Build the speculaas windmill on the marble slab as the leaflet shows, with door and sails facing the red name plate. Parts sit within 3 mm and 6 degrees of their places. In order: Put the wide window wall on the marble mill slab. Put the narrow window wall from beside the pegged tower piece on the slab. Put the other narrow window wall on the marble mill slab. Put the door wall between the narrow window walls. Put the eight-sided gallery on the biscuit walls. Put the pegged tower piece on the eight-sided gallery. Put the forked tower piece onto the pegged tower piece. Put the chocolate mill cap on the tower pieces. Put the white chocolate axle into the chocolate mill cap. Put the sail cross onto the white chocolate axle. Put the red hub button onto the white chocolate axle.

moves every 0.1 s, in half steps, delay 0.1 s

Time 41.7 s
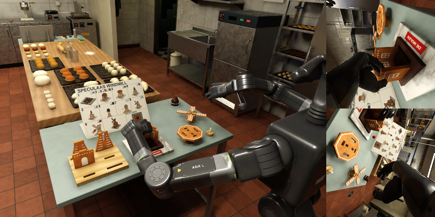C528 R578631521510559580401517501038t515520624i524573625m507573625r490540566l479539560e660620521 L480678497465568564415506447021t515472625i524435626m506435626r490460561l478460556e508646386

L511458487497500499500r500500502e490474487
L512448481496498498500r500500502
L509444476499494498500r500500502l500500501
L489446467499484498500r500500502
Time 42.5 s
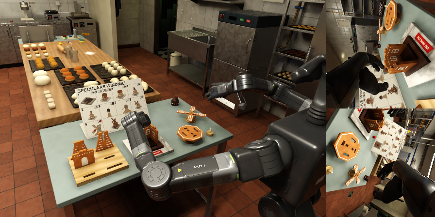C528 R578631521510559580401517501038t515520624i524573625m507573625r490540566l479539560e660619521 L475662488456570556426507434040t515480625i524426626m506426626r490460566l479461559e505637376

L445480470497460499500
L446484472499460498500
L447486474499458498500
L450486474498458501500
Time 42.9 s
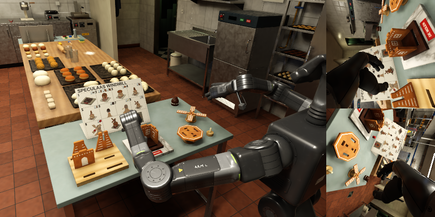C528 R578631521510559580401517501038t515520624i524573625m507573625r490540566l479539560e660620521 L464659482444572541446506416040t515480625i524426626m506426626r490460566l479461559e505633372

L451488476498460501500
L452490478497460499500e498488504
L449492477499460498500
L449494477497460499500
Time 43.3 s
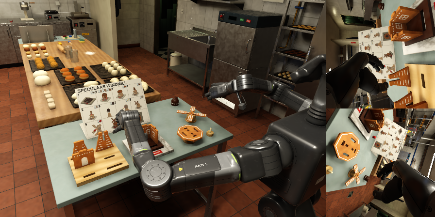C528 R578631521510559580401517501038t515520624i524573625m507573625r490540566l479539560e660620521 L453657476435572523471505404040t515480625i524426626m506426626r490460566l479461559e505631372

L449496477497460499500
L449498477497458499500
L449500477499460498500
L446504476497460499500
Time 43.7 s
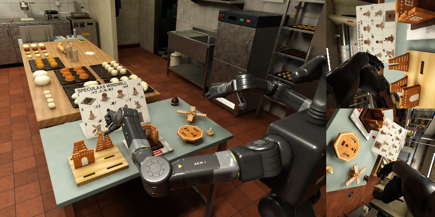C528 R578631521510559580401517501038t515520624i524573625m507573625r490540566l479539560e660620521 L442657471432573504498504400040t515480625i524426626m506426626r490460566l479461559e504631375

L442506477497460499500
L441512475498458501500
L440518473498460501500
L442526474497462499500
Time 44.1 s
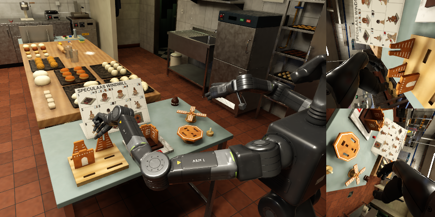C528 R578631521510559580401517501038t515520624i524573625m507573625r490540566l479539560e660620521 L430659466435574484526502403040t515480625i524426626m506426626r490460566l479461559e504632383

L445534475497464499500
L458536481498472501500
L473534486498480501500
L489520493
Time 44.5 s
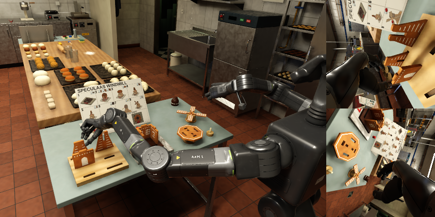C528 R578631521510559580401517501038t515520624i524573625m507573625r490540566l479539560e660620521 L419665460441574468548501412040t515480625i524426626m506426626r490460566l479461559e505634392

L498506497500496500500
hold
hold
hold
L497516495t500494500i500508500m500506500
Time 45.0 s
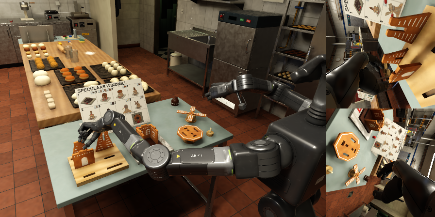C528 R578631521510559580401517501038t515520624i524573625m507573625r490540566l479539560e660620521 L417668459443574465552500415040t515480625i524426626m506426626r490460566l479461559e505634394

L489536490
L485548486498500501500t500494500i500508499m500506500
L486544488t500495500i500508499m500506500
L489534490t500495500i500507500m500506500
